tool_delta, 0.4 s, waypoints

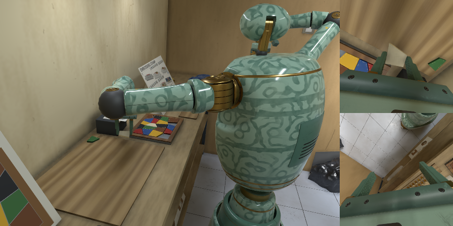R 477 274 1291, 0 100 0, -77 0 -64, 110. L -179 522 967, -1 100 0, -100 -1 -6, 47. Base. Camera 585, 2 40 92, 100 -4 0

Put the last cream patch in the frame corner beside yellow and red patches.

R500500500 L482428499500500586495 B500500500
